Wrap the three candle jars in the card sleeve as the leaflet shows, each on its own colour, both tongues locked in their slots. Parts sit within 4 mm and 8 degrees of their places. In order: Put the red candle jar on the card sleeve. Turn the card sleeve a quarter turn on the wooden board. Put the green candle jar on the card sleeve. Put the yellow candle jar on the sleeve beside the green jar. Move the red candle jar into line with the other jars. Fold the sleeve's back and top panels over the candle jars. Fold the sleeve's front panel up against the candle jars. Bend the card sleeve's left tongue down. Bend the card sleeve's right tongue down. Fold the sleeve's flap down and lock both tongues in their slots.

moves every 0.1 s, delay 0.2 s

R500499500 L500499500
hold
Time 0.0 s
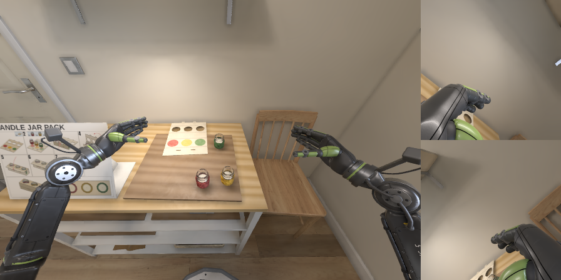C539 R566568334408505539538492592096t515488623i521606624m504606625r487607622l472604602e609611230 L441569348594503534534504406096t515512623i521394624m504394625r487393622l472396602e392614247 E503540

Li501500500r500511501l500502501
Li502500500m501500500r500542494l502524507
Lm502500500r502564467l506554496
Lr503553448l507562468
Li501500500r502525453l504540454
hold
Lr500500492l500500485
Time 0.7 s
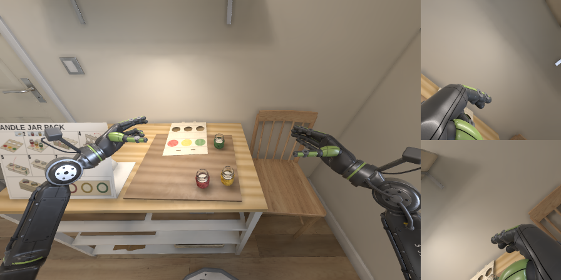C539 R566568334408505539538492592096t515488623i521606624m504606625r487607622l472604602e609611230 L441569348594503534534504406096t515512623i523394624m506394625r489456593l477448599e392613247 E503540

Lt500499500i500501500m500501500r500500497l501500494
L502502503501500502500t500488501i500515501m500512500l501500496
L504506508502499506500
L507511515504499511500t500485501i500513500m500512500
L510514520505499514500t500488500i500511500m500512500
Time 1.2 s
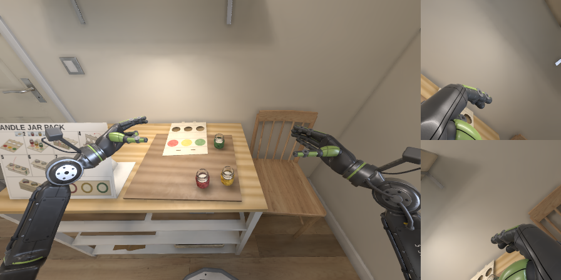C539 R566568334408505539538492592096t515488623i521606624m504606625r487607622l472604602e609611230 L441570349594505534534506406089t515506624i524403626m506400625r490460567l479461560e392613249 E503540

L512516522506498516500t500487500i500512500m500512500
L512517523506498517500t500488500i500506500m500512500
L512517523506498517500t500495500i500505500m500505500
L512517522506498517500t500497500i500503500m501505500
L511518521506498517500t500501500i500501500m500501500
